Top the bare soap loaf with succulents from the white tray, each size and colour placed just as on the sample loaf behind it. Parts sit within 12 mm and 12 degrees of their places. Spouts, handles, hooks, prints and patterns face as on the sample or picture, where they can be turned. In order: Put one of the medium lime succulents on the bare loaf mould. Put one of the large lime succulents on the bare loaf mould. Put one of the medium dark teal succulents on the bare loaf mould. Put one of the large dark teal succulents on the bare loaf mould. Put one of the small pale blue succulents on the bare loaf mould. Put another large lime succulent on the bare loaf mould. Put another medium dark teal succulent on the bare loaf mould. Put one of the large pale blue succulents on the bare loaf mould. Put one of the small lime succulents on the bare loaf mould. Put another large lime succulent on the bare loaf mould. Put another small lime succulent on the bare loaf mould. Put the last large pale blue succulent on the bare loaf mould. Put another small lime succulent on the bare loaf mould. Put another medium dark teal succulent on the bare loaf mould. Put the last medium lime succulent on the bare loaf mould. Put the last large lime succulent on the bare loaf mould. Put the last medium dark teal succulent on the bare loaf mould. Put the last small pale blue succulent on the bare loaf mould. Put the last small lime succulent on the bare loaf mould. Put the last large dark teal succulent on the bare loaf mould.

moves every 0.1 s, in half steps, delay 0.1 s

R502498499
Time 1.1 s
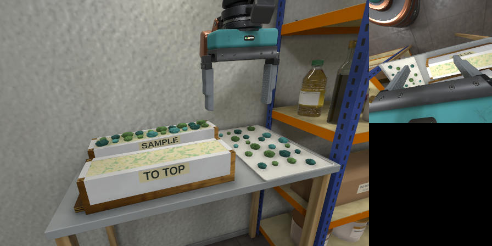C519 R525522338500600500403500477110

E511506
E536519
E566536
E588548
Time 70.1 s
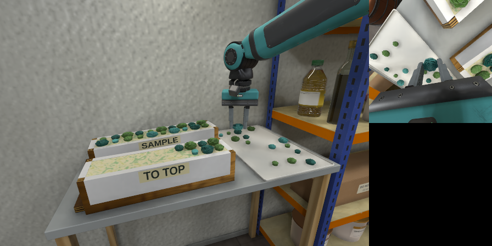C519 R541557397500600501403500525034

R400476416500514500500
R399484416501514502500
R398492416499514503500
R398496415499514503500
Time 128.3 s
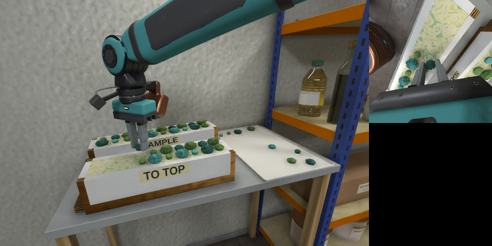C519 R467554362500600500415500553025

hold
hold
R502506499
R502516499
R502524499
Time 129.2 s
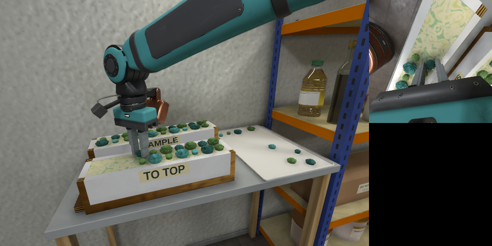C519 R467559362500600500415500553026

hold
R502498499
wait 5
R502498499
hold
hold
R502486499
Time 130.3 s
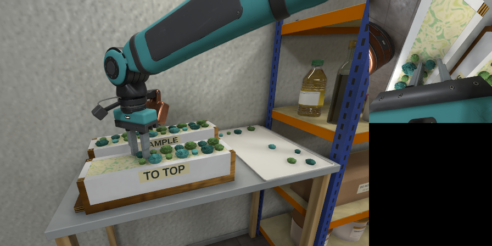C519 R467560362500600499415500553033

R503472498
R506452499
R514442500500500500506
R531448504
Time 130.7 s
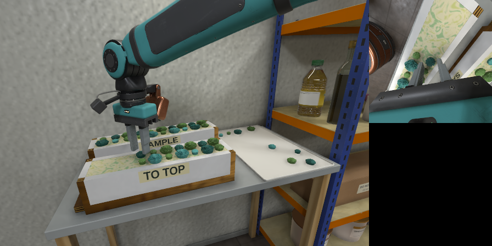C519 R467555362500600499415500553033

R554466507500498500500
R582484510501496502500
R606494515500494500500
R621498518
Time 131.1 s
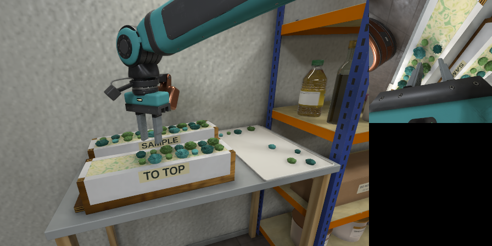C519 R477550364500600500414500552039

R628500519502496499500
R629502519502494499500
R628500518
R630502519500494500500
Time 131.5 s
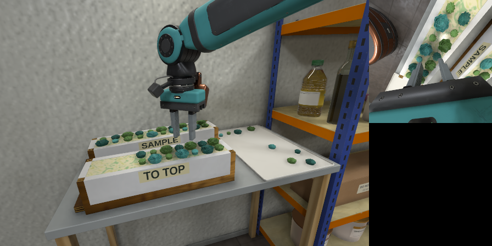C519 R500551367500600500413500549039

R629502518500494500500
R629502519500494500500
R627504519501494497500
R627516520
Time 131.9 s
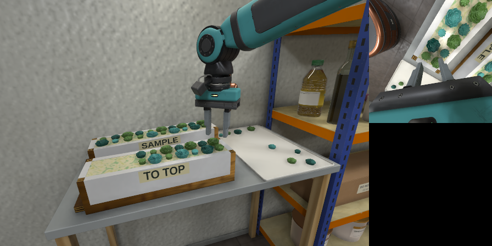C519 R523551371499600500411499546039

R625528517502496499500
R621542518500496500500
R617548516500494500500
R615554518501494497500
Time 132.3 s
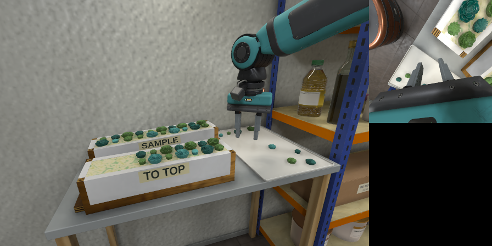C519 R546557374499600500410499543039

R616556516502494499500
R616554517
R615554517500496500500
R605550515501496497500
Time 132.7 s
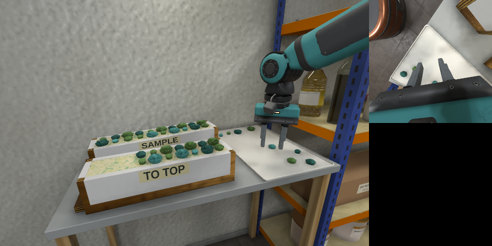C519 R566568378499600500408499540039

R591544513501496497500
R567532509
R546520507500498500500
hold
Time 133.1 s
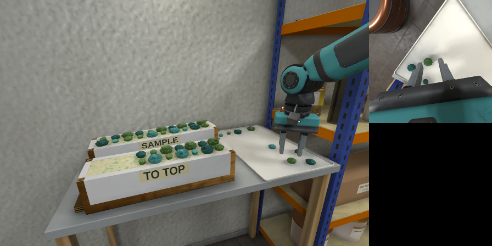C519 R582576380500600500408500538039

R509502501
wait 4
R499498498
hold
hold
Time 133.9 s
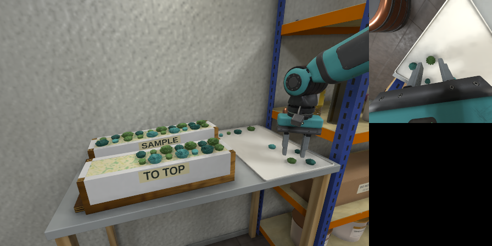C519 R584577380500600500407500538039

R500498500
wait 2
R499508498
R499518498
R499524498
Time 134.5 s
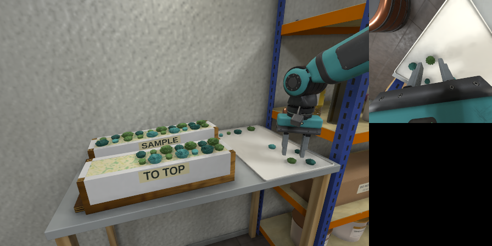C519 R583577380500600500407500538039

R502522499500500500497
R502516499
R502512499502500499496
hold
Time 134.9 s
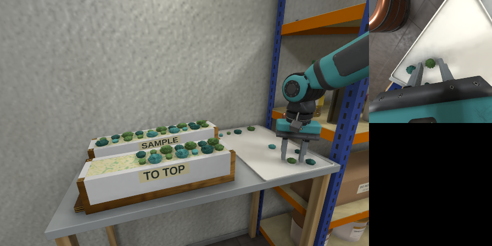C519 R583581381500600500407500538039

hold
hold
R499498498500500500497
hold
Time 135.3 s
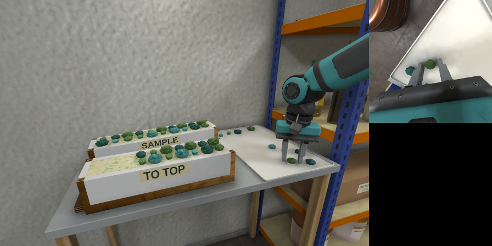C519 R583582381500600500407500538035

R499498498500500500497
hold
R502496499500500500497
hold
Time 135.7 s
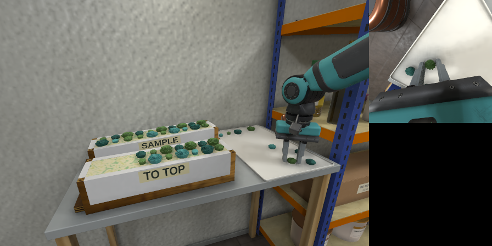C519 R583582380500600500407500538029

R502498499500500500497
hold
hold
hold
R501486497
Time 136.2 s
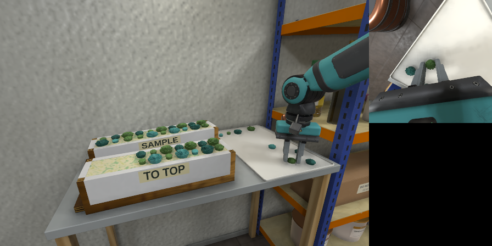C519 R583582381500600500407500538025

R499470498
R494448496
R485436495
R464436491500502500500
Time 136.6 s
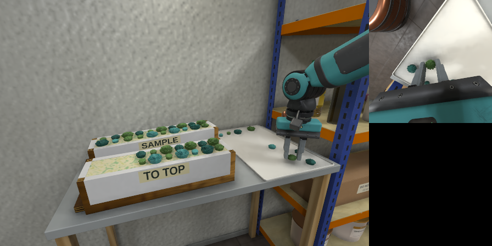C519 R583578380500600500407500538025

R440442485500504500500
R413448477500506500500
R394448470500506500500
R384450469500506500500
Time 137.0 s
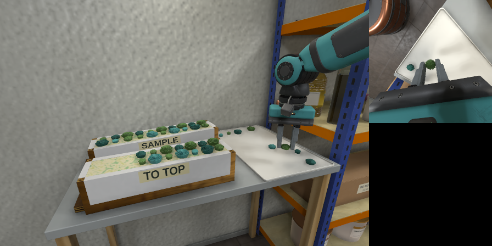C519 R573568378500600500408500540025

R381450469499508503500
R380450469499508503500
R379450468499508503500
R378456468500508500500
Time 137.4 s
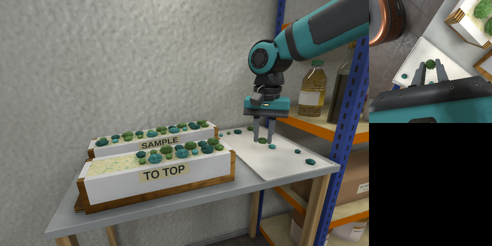C519 R552559373500600500410500544025

R377464470498508501500
R375478468498508501500
R374488468499506503500
R373496467501508502500
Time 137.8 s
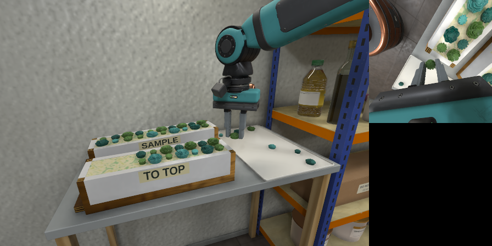C519 R530552367501600500412501548025

R371498467501508502500
R373500467498508501500
R374498468498508501500
R374498470499508503500
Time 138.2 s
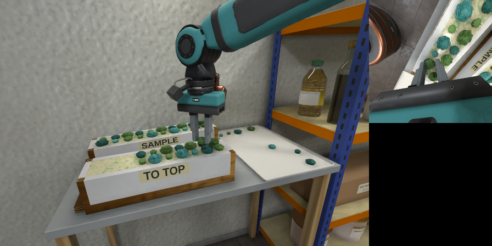C519 R506552361501600500415500552025

R373498467501508502500
R373500466499508503500
R375502468498508501500
R385506470498506501500
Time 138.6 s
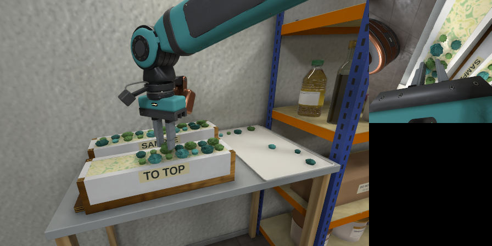C519 R482552356501600500417500556025

R398510474500506500500
R426510479501504502500
R453506487
R480502493500502503500
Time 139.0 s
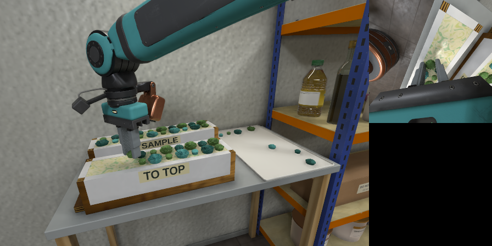C519 R463554351501600500420501560025

hold
hold
hold
hold
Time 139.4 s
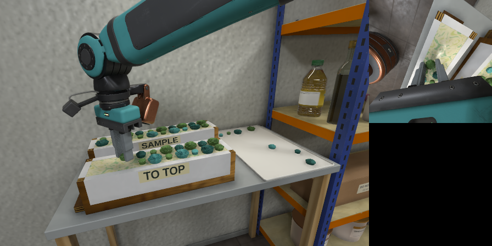C519 R460555350500600500420500560025

R502496499
hold
R504494499
hold
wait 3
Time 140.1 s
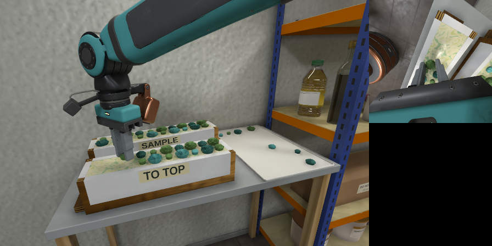C519 R461554350500600500420500560025

R502508499
R502518499
R502524499
R502520499
R502514499
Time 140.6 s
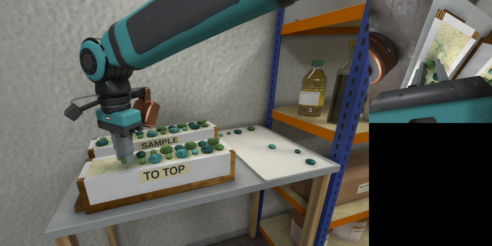C519 R460557350500600500420500560025

R503510498500500500507
R502506499
hold
hold
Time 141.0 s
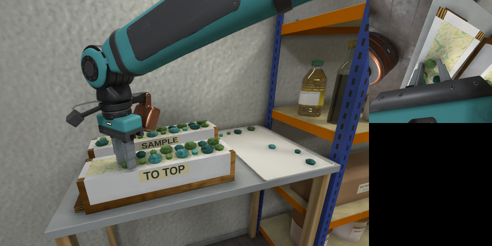C519 R460560350500600500420500560032

hold
R504484499
R504472499
R507452502
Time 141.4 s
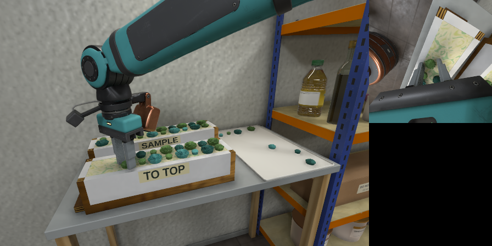C519 R460559350500600500420500560032

R510444507502498499516
R524450519503494498500
R541466534505490496500
R562484554508486494500
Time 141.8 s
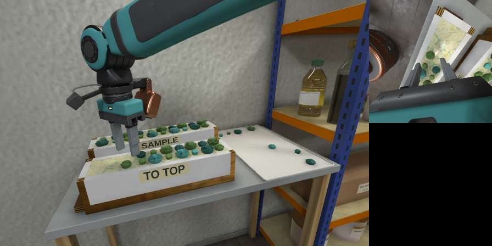C519 R463551352501600501419500559048

R580494571510484493500
R593500580513482494500
R597500585515480493500
R598500586516478492500
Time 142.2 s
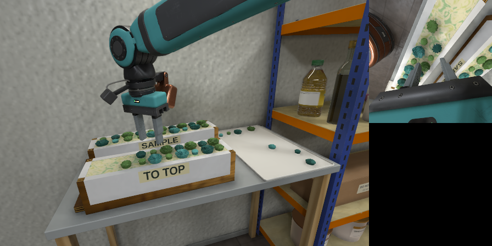C519 R477550365504600507413500550048

R598502585516478491500
R600502586514480493500
R600502586515480493500
R598502587515480496500
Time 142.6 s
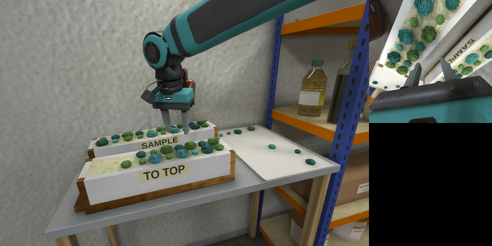C519 R495551381507598517407500538048

R596500587517478495500
R598500586518478496500
R599502586517480495500
R599502587515480496500
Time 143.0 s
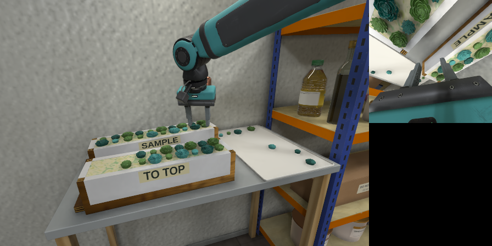C519 R512552397507596527403500525048

R597500588517480496500
R598502586518478498500
R598506586518480499500
R597518583516480498500
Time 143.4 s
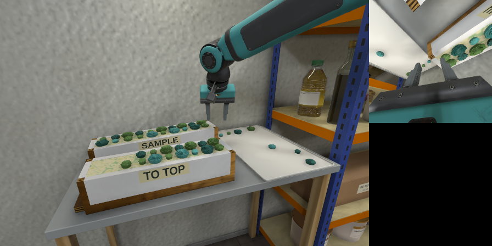C519 R527553411505593536401500514048

R593530583516480498500
R592540581516480499500
R592544580516480501500
R591546581516480502500
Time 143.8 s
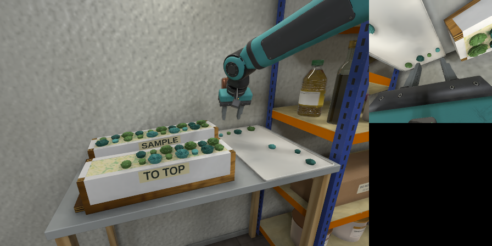C519 R546559428500589546400500500048

R590548580516482500500
R592548581516482501500
R590546578516482501500
R583542572514482502500
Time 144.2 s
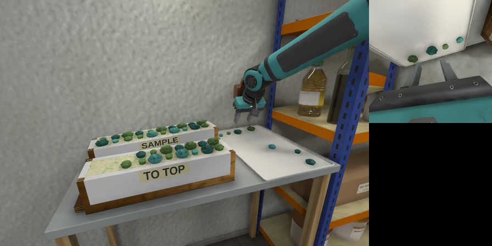C519 R563568443493584553401500487048

R572536563512484502500
R555526548510490502500
R537514530508494502500
R517506514
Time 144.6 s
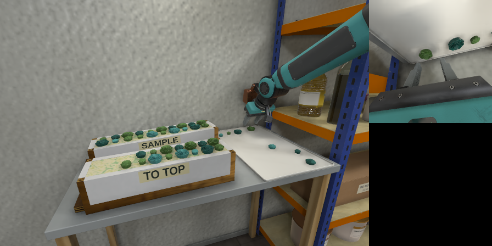C519 R575574454487580558402500479048

hold
hold
R500498498500500500500
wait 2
R500506498
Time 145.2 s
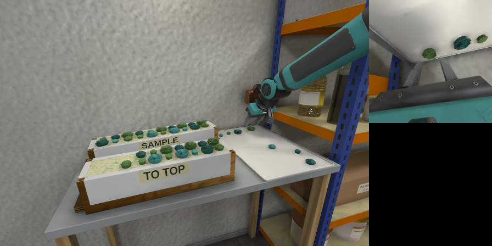C519 R576575455487580559403500478048

R500516498
R500524498
R500522498500500500497
R500516498500500500496
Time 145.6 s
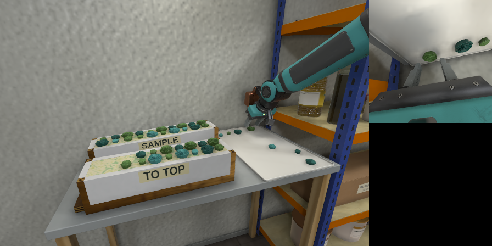C519 R576578455487580559403500478048

R500510498
R500504498500500500497
hold
R500498498500500500497
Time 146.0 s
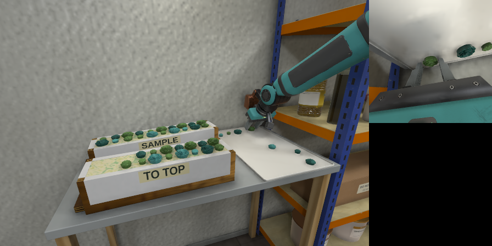C519 R576581455487580559403500478041

hold
R500498500500500500497
hold
R500498500500500500497
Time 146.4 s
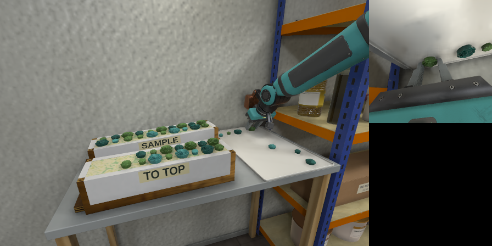C519 R576581455487580559403500478035

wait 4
R500498498
hold
hold
R498486498
R498472498
R495450495500498500500
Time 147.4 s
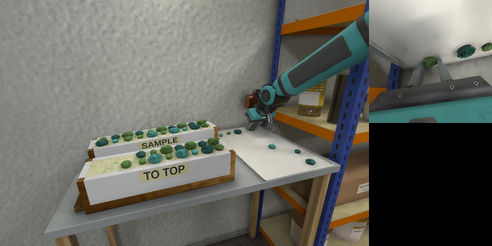C519 R576581455487580558403500478034

R488436489
R471436475500494500500
R452444458500490500500
R428454441500484500500
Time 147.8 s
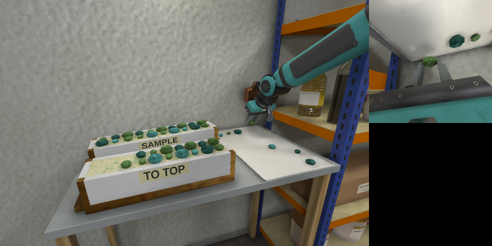C519 R574571453486580558403500476034

R411454429500480500500
R404458422500480500500
R402456420499480502500
R402458420499478502500
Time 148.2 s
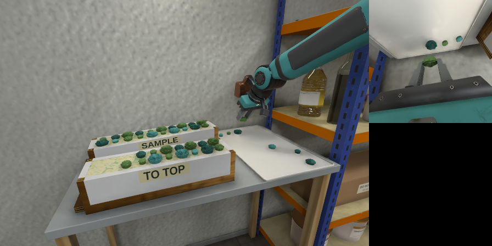C519 R559563442480580556406501466034

R401456420499478502500
R400460419500478500500
R399462418500478500500
R399472416500478500500
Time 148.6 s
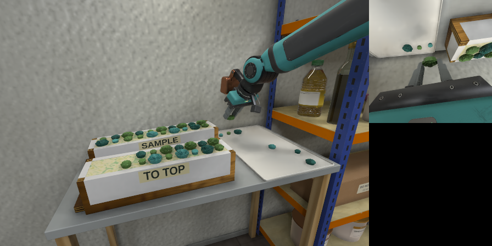C519 R543557429473580554411500455034

R398482417499478502500
R397490416499478502500
R397494416499478502500
R396496415499478502500
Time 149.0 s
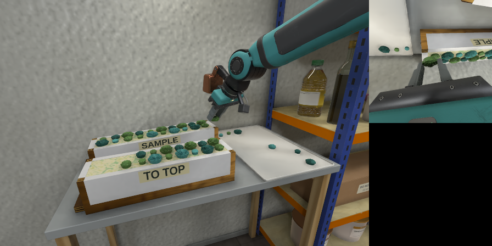C519 R522552413466580549418501442034

R396494416499478502500
R396494416499476502500
R398494416500476503500
R398496416500476503500
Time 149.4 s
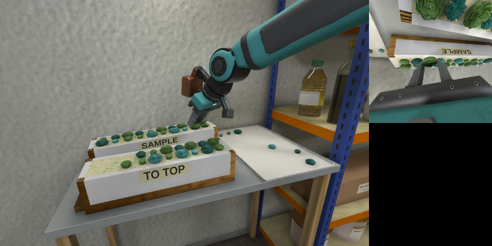C519 R503552397459580544427500432034

R397496416500478500500
R396496416500478500500
R396496416498478501500
R395496415498478501500
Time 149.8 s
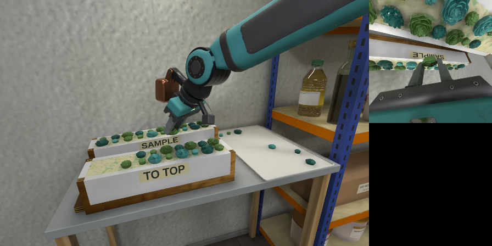C519 R484551382454580538437501422034

R398498417498478501500
R405504423498478501500
R418506432499482503500
R440506450499486503500
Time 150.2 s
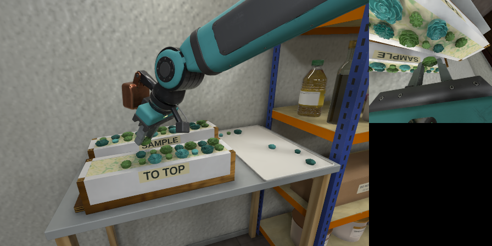C519 R466552367449580531448500414034

R461504467501490502500
R482502483
hold
hold
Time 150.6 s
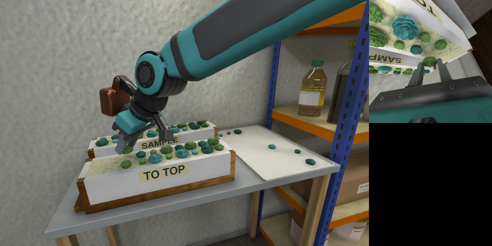C519 R457553360447580528455500411034

hold
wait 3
R503496501
hold
hold
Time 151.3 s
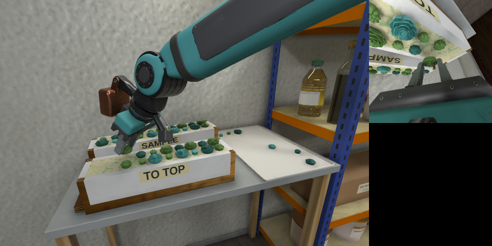C519 R457553360446580527455500411034

hold
R504506498
R504516498
R502522499
R502520499
